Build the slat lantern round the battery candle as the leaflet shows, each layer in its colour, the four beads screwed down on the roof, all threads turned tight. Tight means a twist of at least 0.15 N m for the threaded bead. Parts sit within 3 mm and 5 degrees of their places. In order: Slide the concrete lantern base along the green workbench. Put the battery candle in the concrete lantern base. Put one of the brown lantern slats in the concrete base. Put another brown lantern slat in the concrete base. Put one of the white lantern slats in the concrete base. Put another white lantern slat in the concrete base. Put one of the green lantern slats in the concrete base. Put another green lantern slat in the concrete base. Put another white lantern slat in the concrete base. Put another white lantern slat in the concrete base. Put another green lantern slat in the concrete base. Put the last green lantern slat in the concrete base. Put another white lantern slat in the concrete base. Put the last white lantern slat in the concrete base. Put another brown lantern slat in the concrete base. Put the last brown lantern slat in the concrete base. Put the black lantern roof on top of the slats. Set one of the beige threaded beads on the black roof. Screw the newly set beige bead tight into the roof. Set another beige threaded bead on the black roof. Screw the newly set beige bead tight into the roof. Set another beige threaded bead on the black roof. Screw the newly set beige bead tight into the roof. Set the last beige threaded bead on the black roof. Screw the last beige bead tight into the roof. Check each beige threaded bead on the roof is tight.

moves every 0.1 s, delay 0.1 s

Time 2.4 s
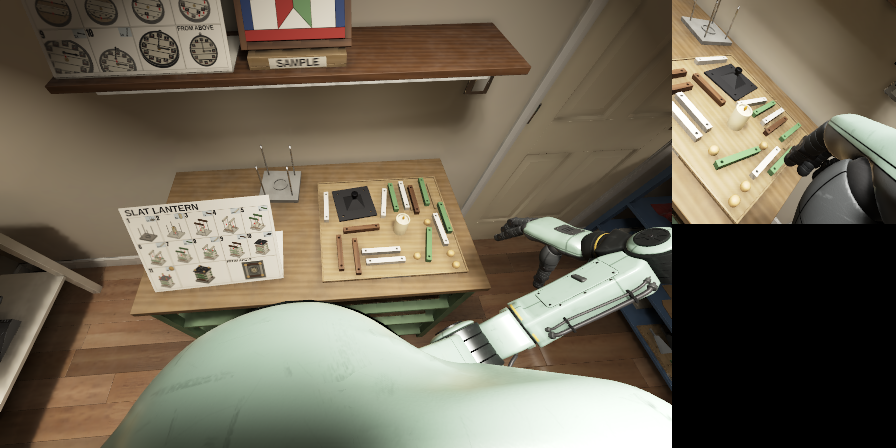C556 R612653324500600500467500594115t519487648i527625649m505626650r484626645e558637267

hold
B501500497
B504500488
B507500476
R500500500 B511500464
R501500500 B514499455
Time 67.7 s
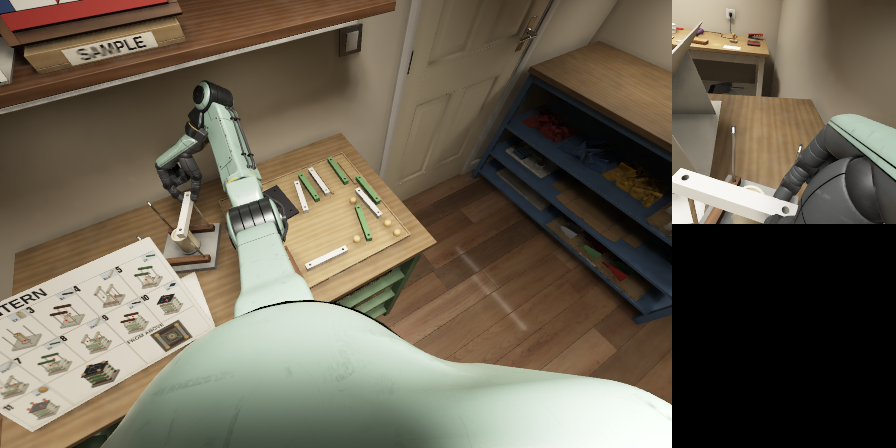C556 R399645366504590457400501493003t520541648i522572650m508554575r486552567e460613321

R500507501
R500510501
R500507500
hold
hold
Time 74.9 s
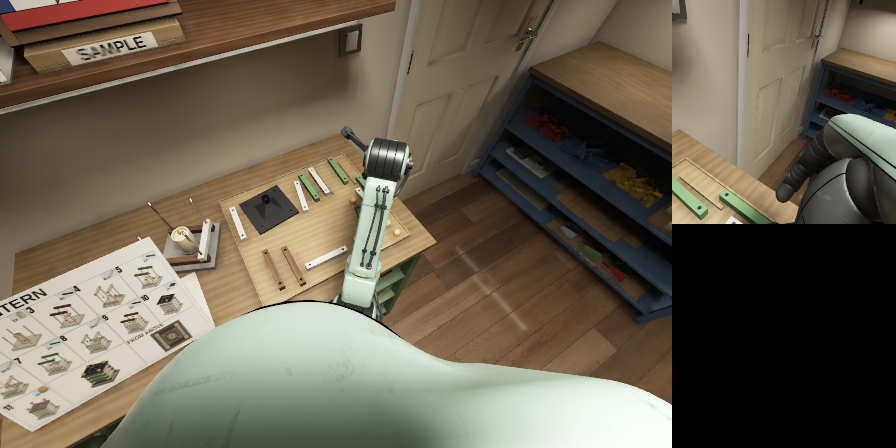C556 R528637383472590532577501564012t519534649i521578650m508552590r486548580e508651286

R522500502500514499500
R510499501500506499500
hold
hold
hold
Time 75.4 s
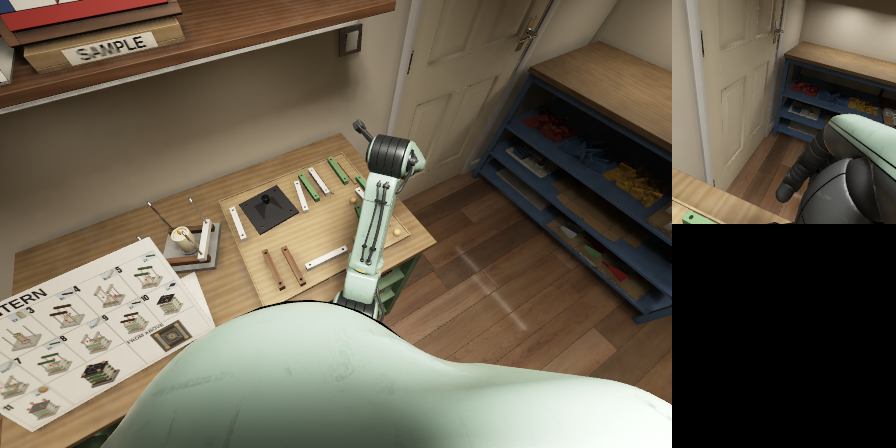C556 R534637383477591536585500553012t519534649i521578650m508552590r486548580e508651287

hold
R500501500
R500504500e500504500
R499509500e500509500
R499515500e500515501
R500520500e500520500
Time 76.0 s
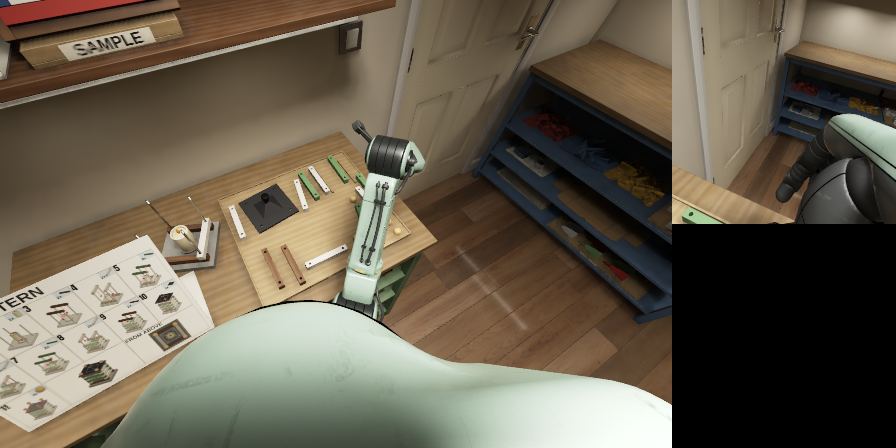C556 R534638383477591536584500554012t519534649i521578650m508552590r486548580e508651287

R500525500e499522498
R500525500e499522496
R500521500e500520499
R500518500e500519501
R500519500e500520500
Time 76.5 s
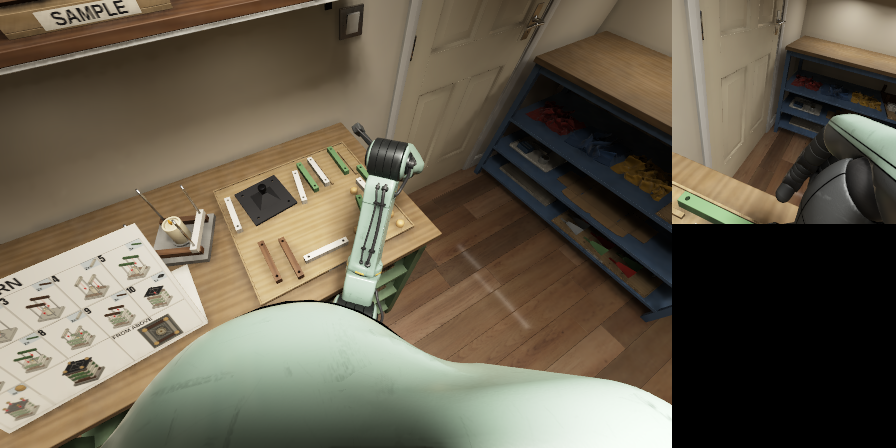C556 R534639383477591536584500554012t519534649i521578650m508552590r486548580e508651286

R500519500e500520500
R500519500e500520500
R500519500e500520500
R500520500e500520500
R500520500e500520500
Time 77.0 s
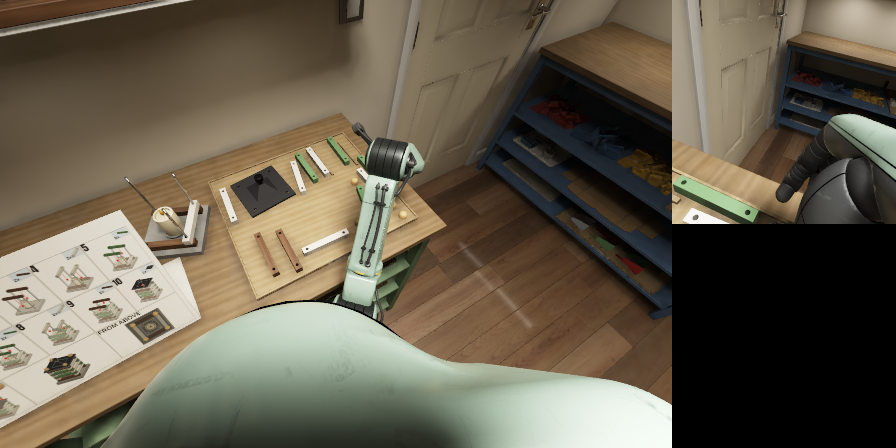C556 R534639383477591536584500554012t519534649i521578650m508552590r486548580e508650286

R500520500e500520500
R500519500e500520500
R500517500e500519501
R500512500e501517504
R500506500e501510504
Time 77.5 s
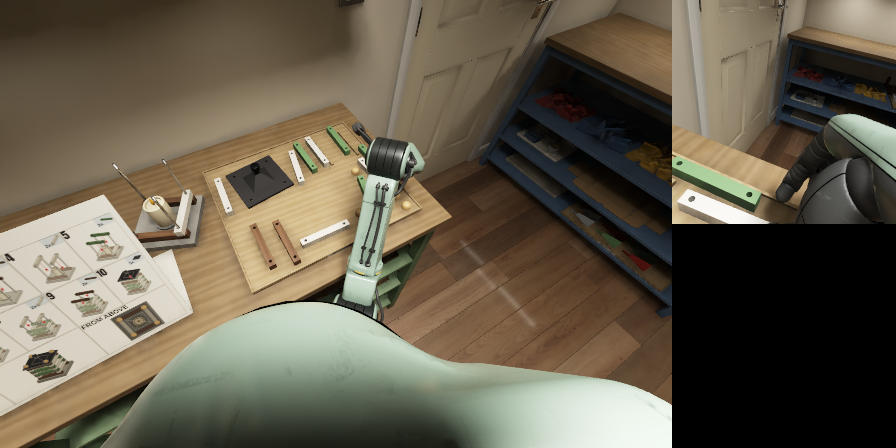C556 R534638383477591536584500554012t519534649i521578650m508552590r486548580e508651287

hold
hold
R499501499
hold
R500501500
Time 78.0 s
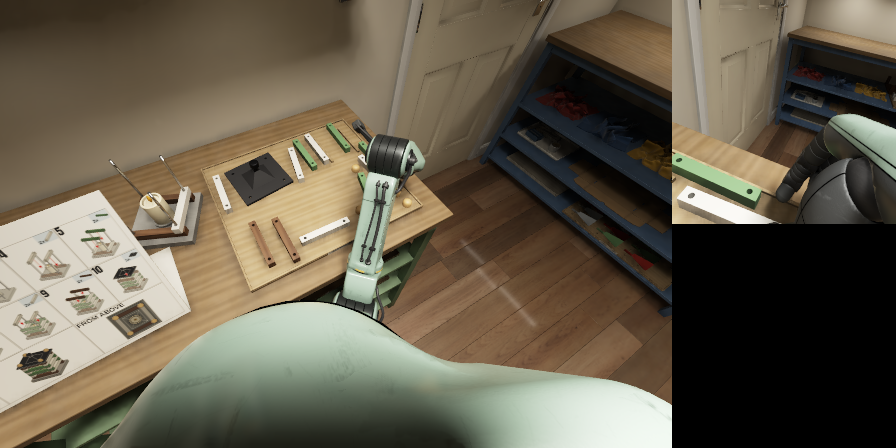C556 R534637383477591536584500554012t519534649i521578650m508552590r486548580e508651287

R500506500
R500515500
R499521501
R499522501
R499516500
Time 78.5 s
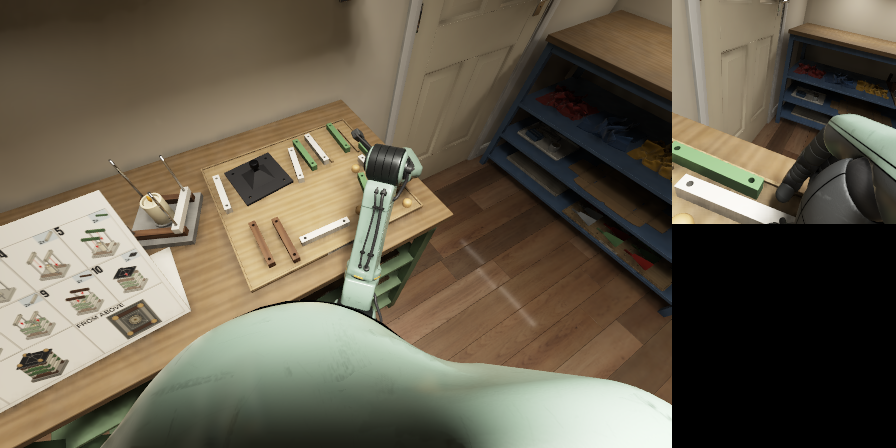C556 R534645384477591536584500554012t519534649i521578650m508552590r486548580e507653282

R500507499
R500501500
R500500500
Ri500499500
Rt500504500i500496500
Rt500505500i500495500
Rt500505500i500494500
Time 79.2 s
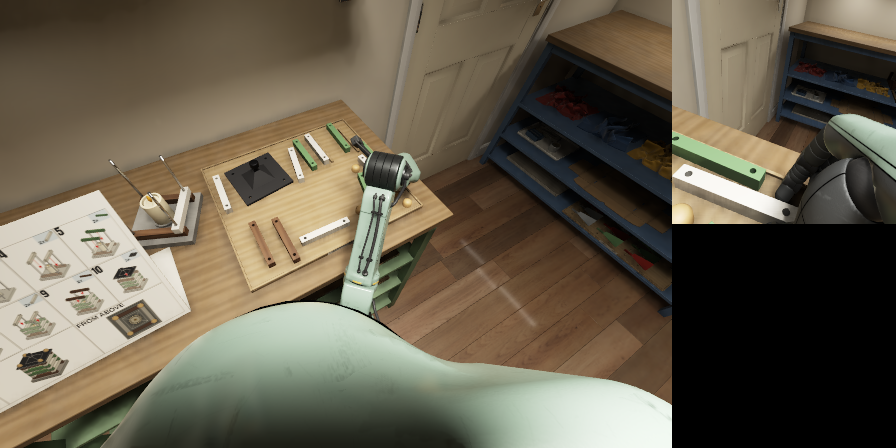C556 R533647383477591536584500554007t520537649i521574650m508552590r486548580e506654281

Rt500504500i501494500
Rt500502499i501496499
Rt501509497i502491497m500500497r500500498
Rt501515495i502486494m500499496r500500496
Rt501517495i502485495
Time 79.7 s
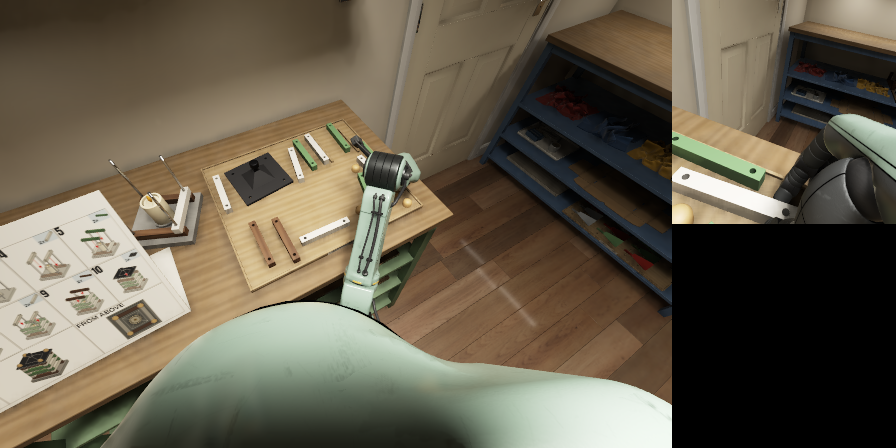C556 R533647383477591536584500554004t520539648i522571650m508552588r486549578e506654281

R500489501500499500500i502485495m500500496r500500496
R500473504501498501500t502516495m500500496r500500497
R499464511503494501500m500500496r500500497
R498464518506488502500m500500496r500501497
R498470523507484503500
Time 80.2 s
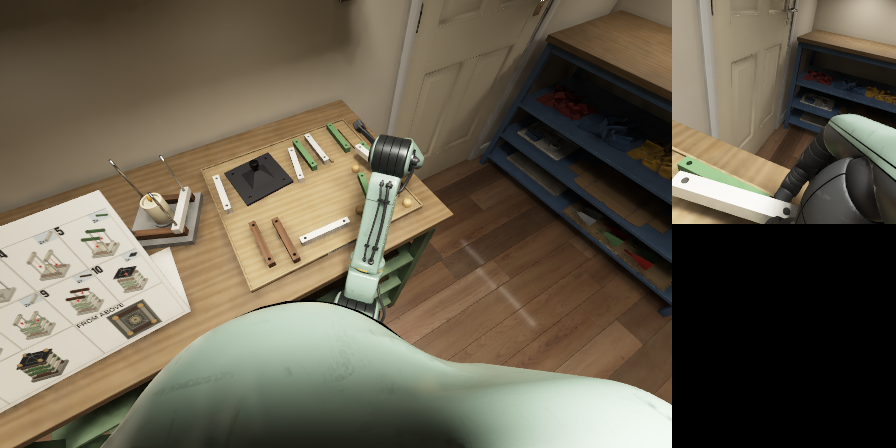C556 R533633388472588538578498562003t519540648i521571650m508552581r486549572e510649289

R498477526508483503500m500500496r500501497
R498482526508484503500
R497484526509484503500m500501497r500501497
R496484525509483503500
R494484523508483503500
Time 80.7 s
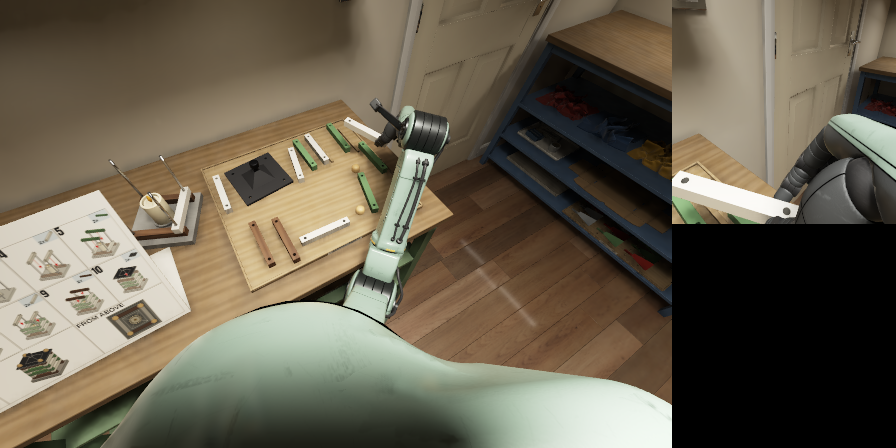C556 R530622403455581538555491583003t519540648i521571650m508553576r486551568e519642298

R491485521508483503500
R487487519507483503500
R481488515506483503500
R475488511505482503500
R468490506504482503500
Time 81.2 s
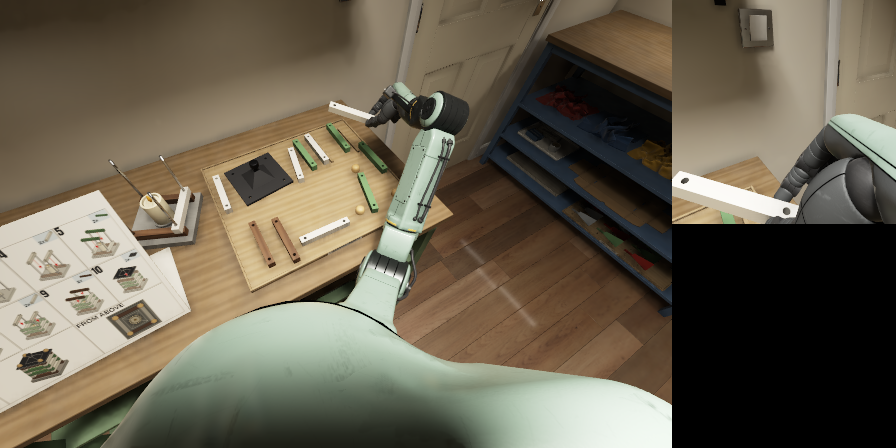C556 R522615411441575530528484595003t519540648i521571650m508553576r486551568e524635304

R461492500502482503500t504515496m500501499r500501500
R455494496501481503500
R451494493500481502500
R450494491500481502500
R449495491500481502500
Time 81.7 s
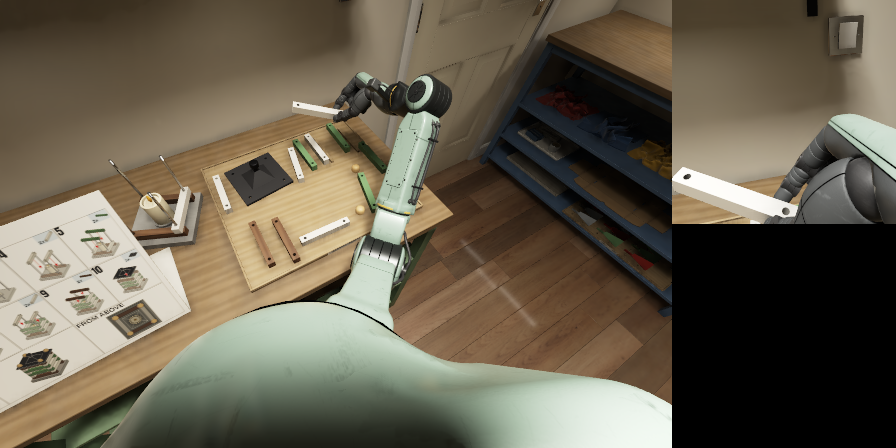C556 R498610409431572509493482598004t520540648i521571650m508554575r486552567e521631310

R449495491499481502500
R449495492499482502500
R449495492500482502500
R448495491500481501500
R448494491499481501500
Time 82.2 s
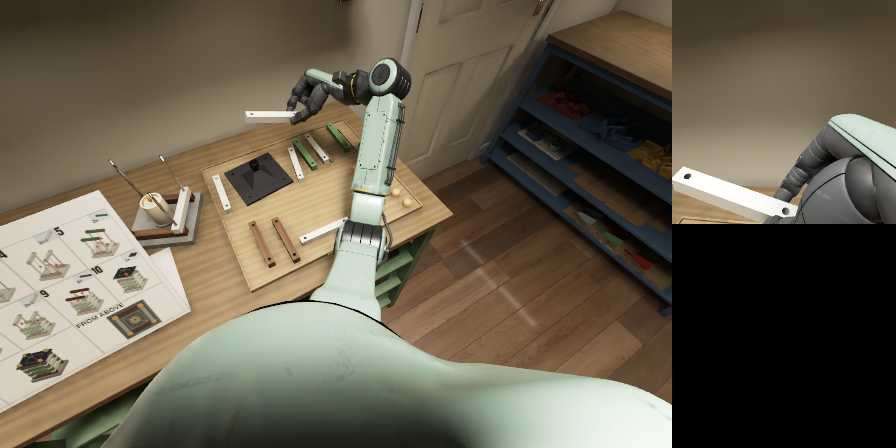C556 R466607402431570480456482588004t520540648i521571650m508554575r486552567e509624319

R449494491499482502500
R448495491499482502500
R448495491500481502500
R448494491500481501500
R448494490500482501500
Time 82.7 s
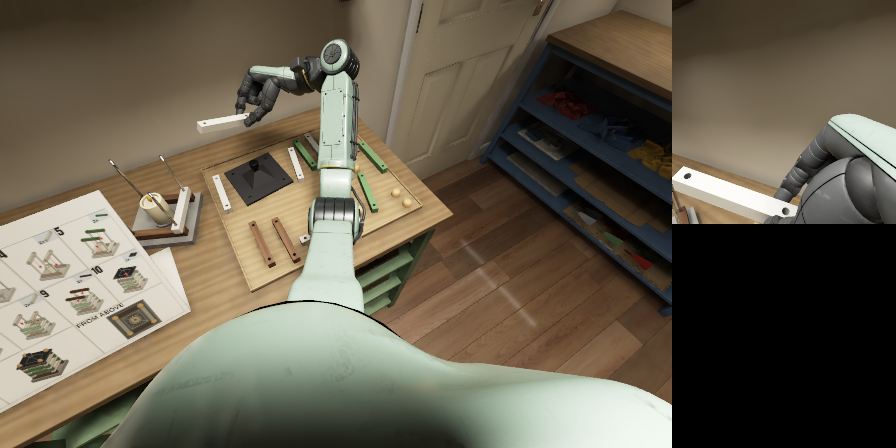C556 R437604396442568455428481566004t520540648i521571650m508554575r486552567e495613328

R447494488501483500500
R448494486502483499500
R448493482504483497500
R449493479505483496500
R450494477506484495500
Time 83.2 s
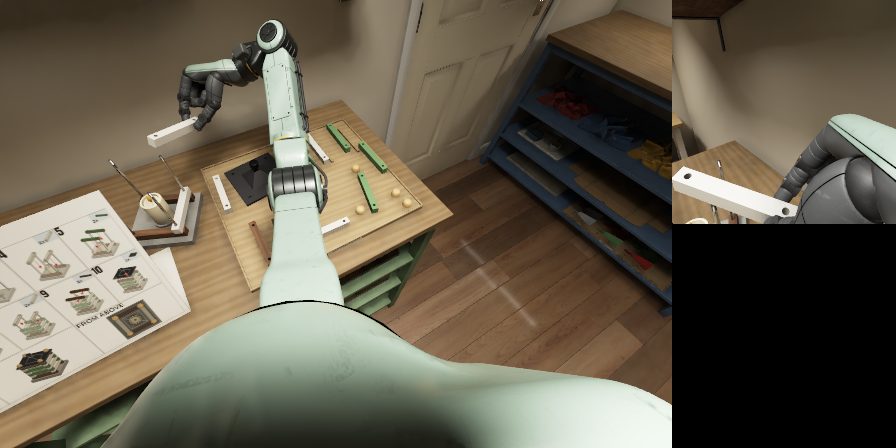C556 R409601386462572442409482537004t520540648i521571650m508554575r486552567e476598333

R452494475507485494500
R453494473508485493500
R455493471509486492500
R456493471510486492500
R456494471510486492500
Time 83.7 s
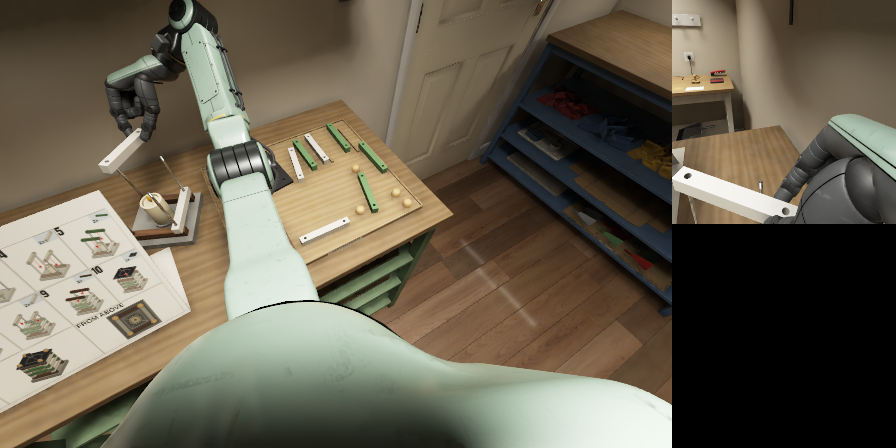C556 R386599372487583446401491509004t520540648i521571650m508554575r486552567e458588331

R462500475508488494500
R471509481506491495500
R484510489504495497500
R494504497t502515495
hold
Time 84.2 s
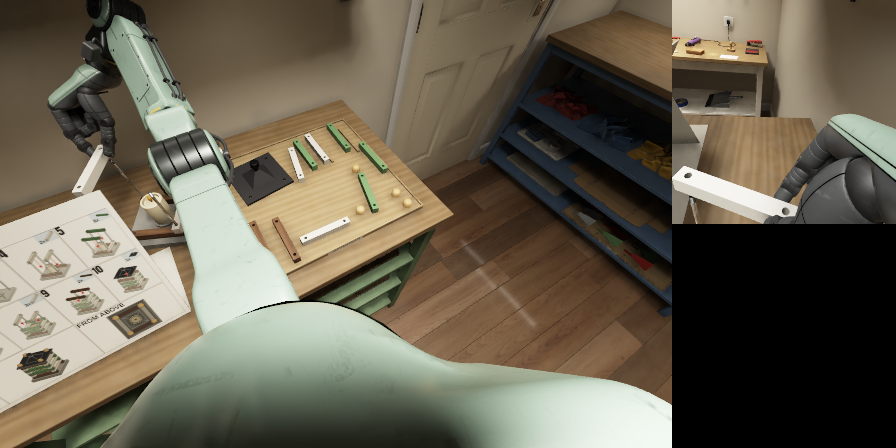C556 R371602362505589455400501491004t520540648i521571650m508554575r486552567e442578326

R501499500
hold
hold
R500500500500499500500
R500501500501498500500
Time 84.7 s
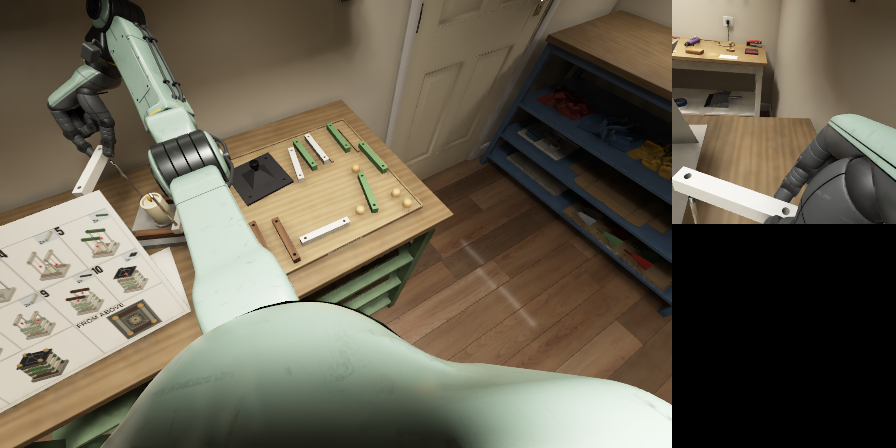C556 R371602362504589455400500491004t520540648i521571650m508554575r486552567e442578326

R499502499502498500500
R499504499503499500500
R500505499
R500506500
R500507500499500500500
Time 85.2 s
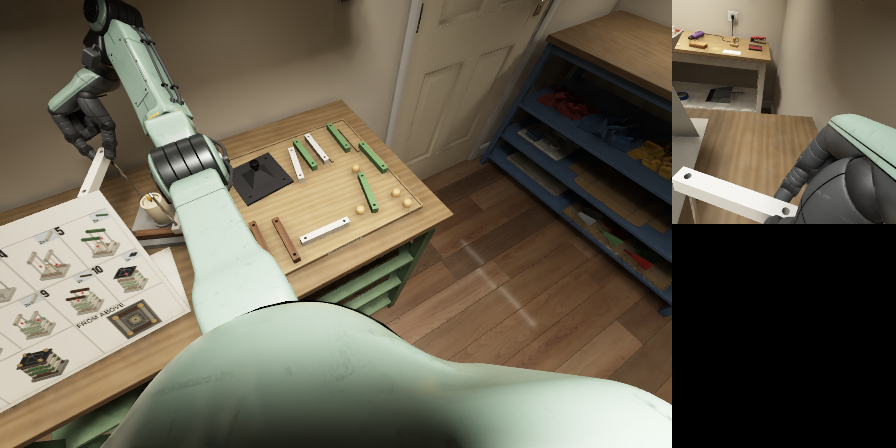C556 R371604362505591458401501489004t520540648i521571650m508554575r486552567e442580325

R500509500498500500500
R501508501498500500500
hold
hold
hold
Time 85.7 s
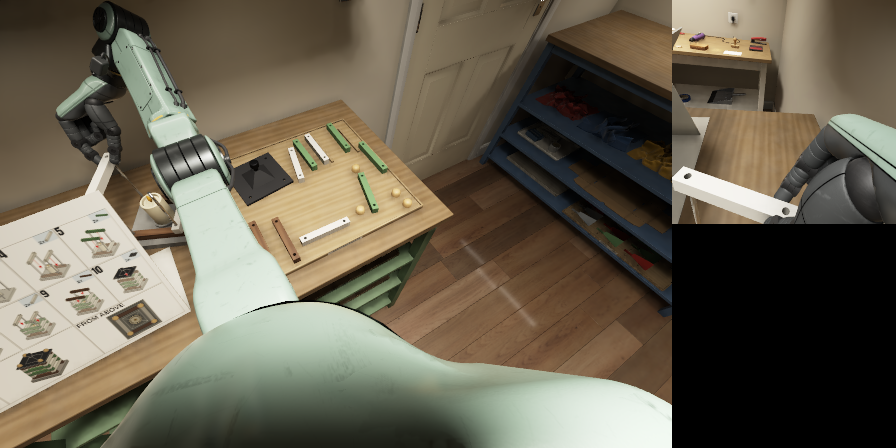C556 R371607362505590456401500489004t520540648i521571650m508554575r486552567e442580325

hold
R499500500498500499500
R499502500497500499500
R499505500
R500509500
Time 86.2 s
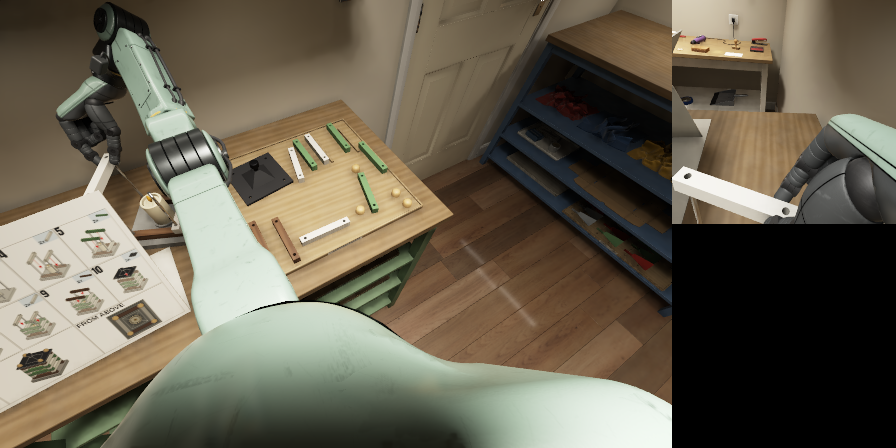C556 R371608362506588454401501489004t520540648i521571650m508554575r486552567e442578326

hold
R500502500
hold
hold
R500513500
R500526500
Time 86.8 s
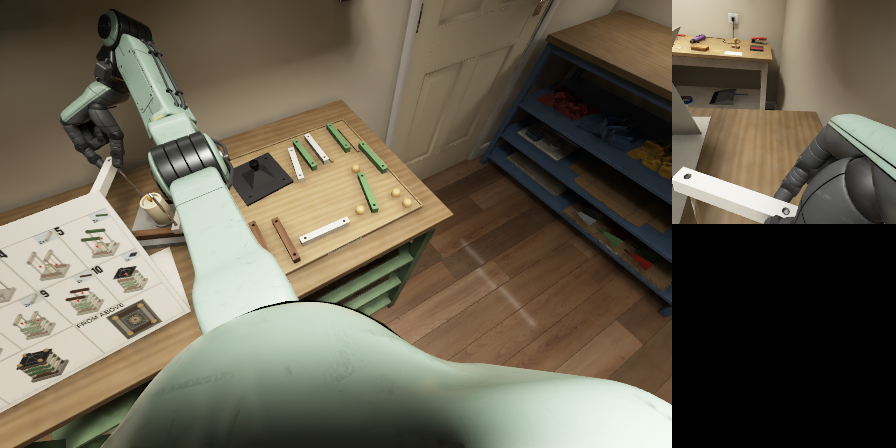C556 R371610362506589454401501489004t520540648i521571650m508554575r486552567e442579325

R500532500500500500500
R500533500
R501534500501500500500
R501533500
R500531500501500501500
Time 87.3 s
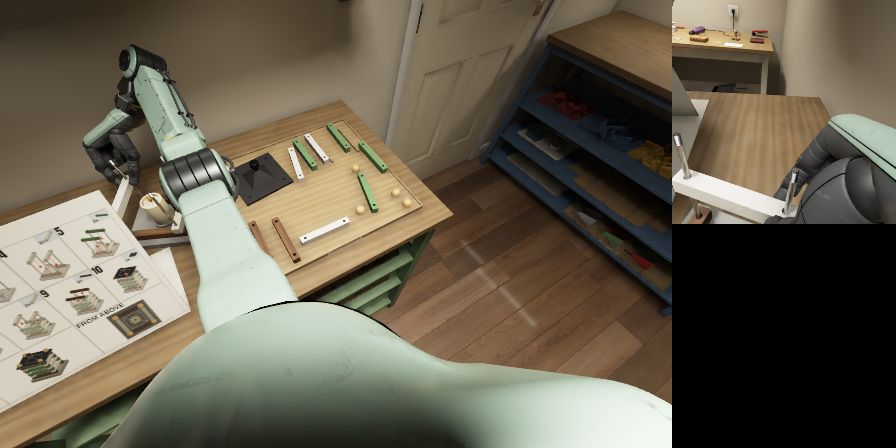C556 R371628362506589455401501489004t520540648i521571650m508554575r486552567e443588324

R500527500
R500520500501500500500
R500512500
R500505500
hold
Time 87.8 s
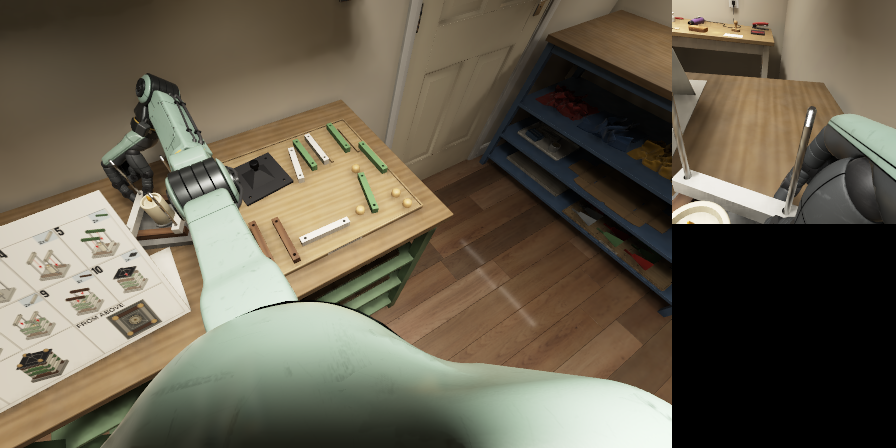C556 R371640362506589455401501488004t520540648i521571650m508554575r486552567e443590323

hold
Rt500508498i501492498
Rt499500500i500499500
Rt500499500i500501500
hold
R500501500t500499500i500501500
Rt500499500
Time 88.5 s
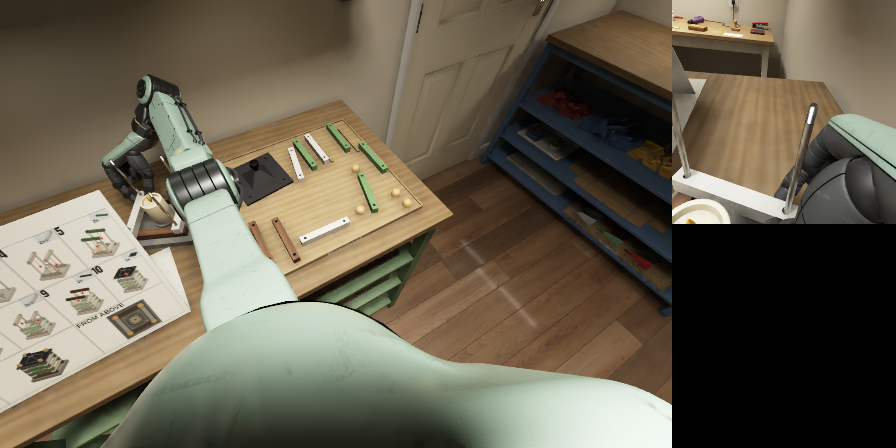C556 R371640362506589456401501488007t520538648i521574651m508554575r486552567e443590323

Rt500495500i499504500
Ri499504499
Rt500495500
Ri500501500
R500492500t500497500
R500477501i500499500
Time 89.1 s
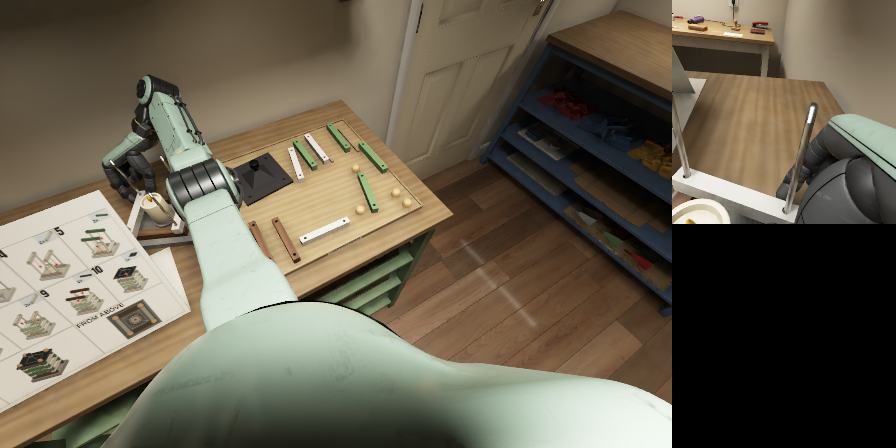C556 R371639362506589456401501488014t520533648i521578650m508554575r486552567e443591323

R500463501t500501500i499500500m500500502r500498505
R500454501t499502500i500501500m500498509r500497507
R500450500m500499506r500497508
R500447500m499499509r500499507
R504449502499501500500
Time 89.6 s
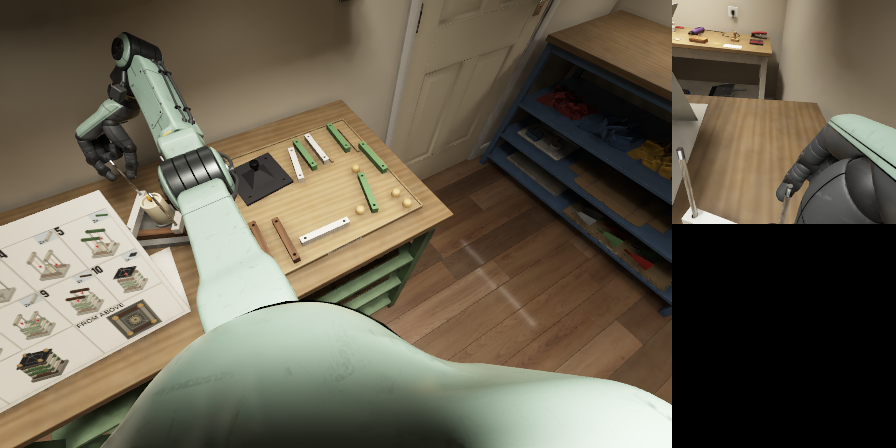C556 R371614363506590456401501489013t519534648i521579650m508552583r486548577e442582325

R511452506499504501500m500500506
R521466512498508501500r500500501
R533486519498513502500
R540500524497516503500
R544504525497517503500
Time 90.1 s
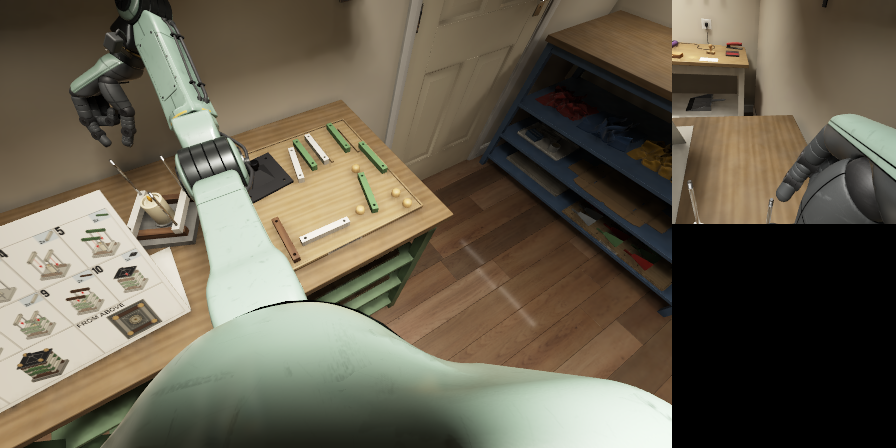C556 R384599371494589454400497508013t519534648i521579650m508552589r486548579e452587329

R545503525497518503500
R545503525497518503500
R545503525497518503500
R545504525497518503500
R545503524497518503500
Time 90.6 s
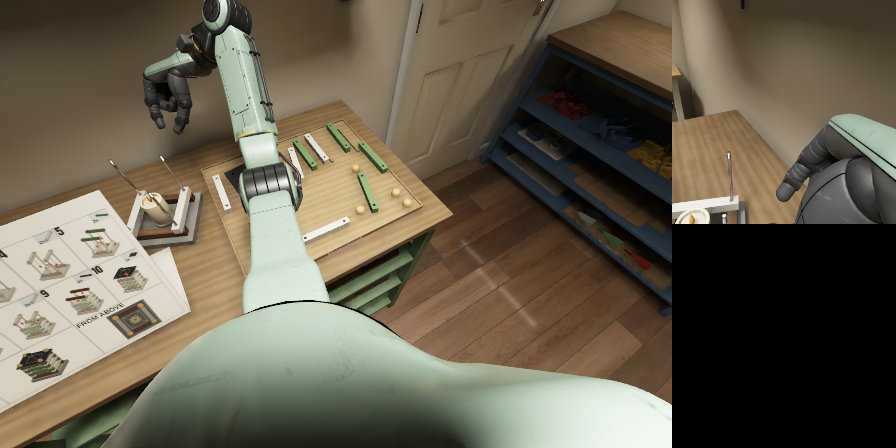C556 R406600384474586455408493539013t519534648i521579650m508552589r486548579e468599331

R544502524497518502500
R545503522498518502500
R546504519498517502500
R546504515498518502500
R547504511497518502500
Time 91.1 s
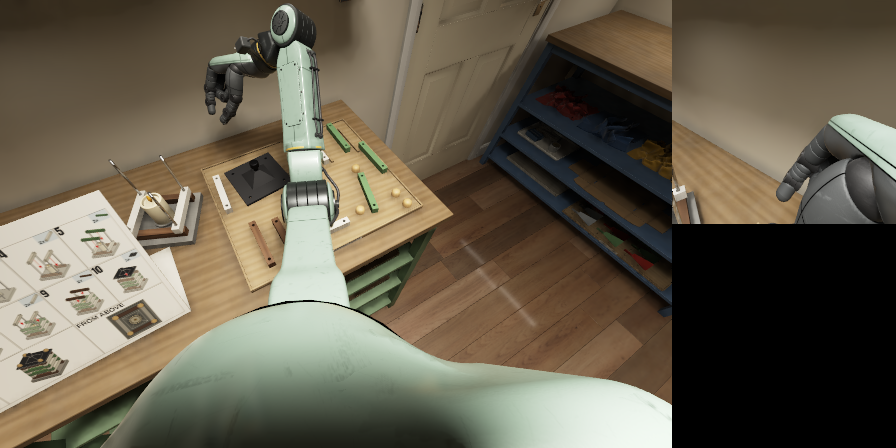C556 R433602397454582465431491572013t519534648i521579650m508552589r486548579e489611329

R548505508497518502500
R549505504498518501500
R550506500497518500500
R550506496497518500500
R551507494497518500500
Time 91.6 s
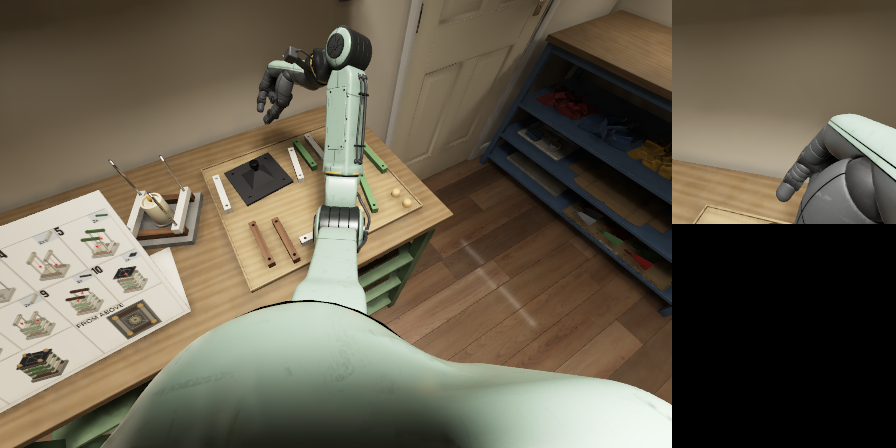C556 R461604399442579481461494592013t519534648i521579650m508552589r486548579e503622321

R551507494497517500500
R551507494496517500500
R551507494496518500500
R551507494497518500500
R550507493497518500500
